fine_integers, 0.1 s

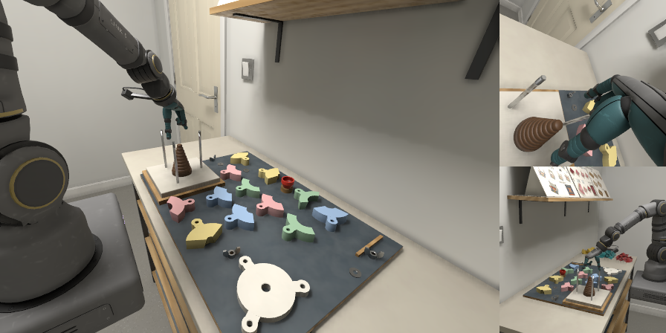R 378 294 187, 7 -3 -100, 77 64 3, 61, tips 12 -11 103, 13 88 104, 5 37 63. Base. Camera 169 -379 409, 53 72 -45, 82 -57 5
37752,29350,18703,12984,27783,-48,6058,1236,-1076,10298,1312,8797,10423,481,3685,6251,0,0,0

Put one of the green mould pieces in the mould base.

39107,28877,19666,13892,27215,-199,4232,1236,524,10398,1212,7697,10523,480,3683,6239,8,-6,0
